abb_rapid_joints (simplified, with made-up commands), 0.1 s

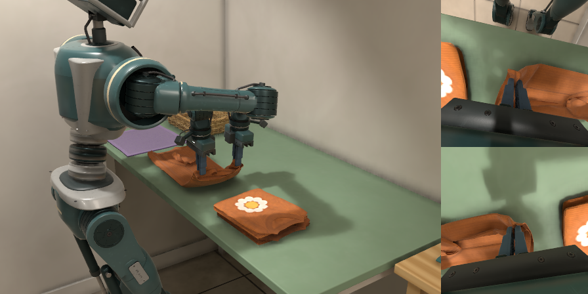R joints 82 22 -103 90 -94 72 71, 453 -51 888, -4 5 -100, -3 -100 -5, 4. L joints 65 5 -92 104 63 -96 96, 315 -48 889, 4 6 -100, 4 100 6, 6. Torso joints 449. Base. Camera -474 -1403 1579, 50 79 -36, 84 -54 -1
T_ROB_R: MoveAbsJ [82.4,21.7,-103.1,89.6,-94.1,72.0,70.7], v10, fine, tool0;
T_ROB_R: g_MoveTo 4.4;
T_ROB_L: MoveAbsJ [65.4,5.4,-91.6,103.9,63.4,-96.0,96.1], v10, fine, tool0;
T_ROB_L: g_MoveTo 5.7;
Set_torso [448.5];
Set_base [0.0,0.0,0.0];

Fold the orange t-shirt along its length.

T_ROB_R: MoveAbsJ [83.9,20.2,-101.6,89.5,-92.6,73.7,71.7], v150, fine, tool0;
T_ROB_R: g_MoveTo 0.0;
T_ROB_L: MoveAbsJ [66.9,7.5,-89.6,107.0,66.0,-98.3,96.2], v150, fine, tool0;
T_ROB_L: g_MoveTo 4.5;
